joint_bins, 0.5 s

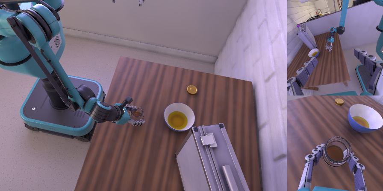R joints 25 63 161 40 72 110, 639 -287 40, 53 43 -74, 63 -78 0, 67. L joints 19 24 135 64 105 79, 489 102 362, 3 -90 -43, -100 -1 -5, 116. Torso joints 192. Camera 697 -763 1005, -5 52 -85, 98 19 7

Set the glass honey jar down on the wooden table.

128 128 128 128 128 128 236 128 128 128 128 128 128 255 128
